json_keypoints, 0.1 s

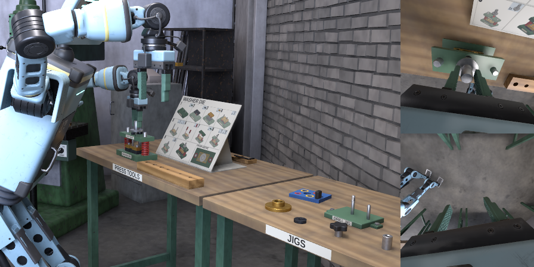R 429 -455 369, 0 -1 -100, 73 -68 1, 74. L 330 477 150, -1 1 -100, 51 -86 -1, 33. Base. Camera 470 -1898 514, 6 98 -17, 100 -6 2
{"right": {"points": [428.9, -453.8, 489.1, 394.7, -422.6, 368.8, 463.3, -486.8, 369.3]}, "left": {"points": [330.6, 476.5, 269.6, 343.2, 454.4, 149.3, 316.0, 500.4, 149.9]}, "base": [0.0, 0.0, 0.000]}

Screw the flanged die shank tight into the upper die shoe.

{"right": {"points": [428.9, -453.7, 488.5, 394.6, -422.6, 368.3, 463.2, -486.8, 368.8]}, "left": {"points": [330.9, 477.2, 269.6, 352.8, 464.2, 149.3, 306.5, 490.8, 149.9]}}
